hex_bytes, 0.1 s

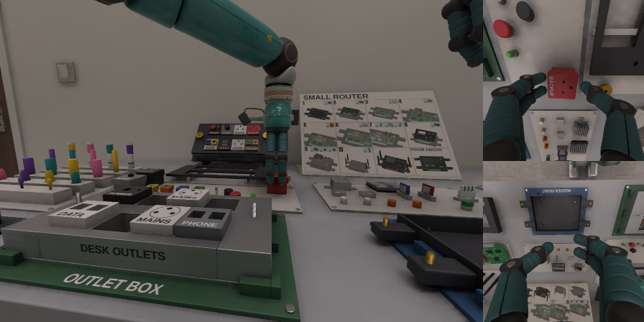R 264 -82 202, 0 100 0, -99 0 11, 30, tips 0 -24 146, 12 23 147, -12 23 147. L 77 92 421, 1 100 -1, 20 1 98, 52, tips 0 35 145, 12 -34 147, -12 -34 147. Base. Camera 134, 0 16 99, 100 0 0

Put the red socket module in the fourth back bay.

800800800800800800C18800800800800800800800800800800800800800800800A7D8007E5806800827800800827800800800800
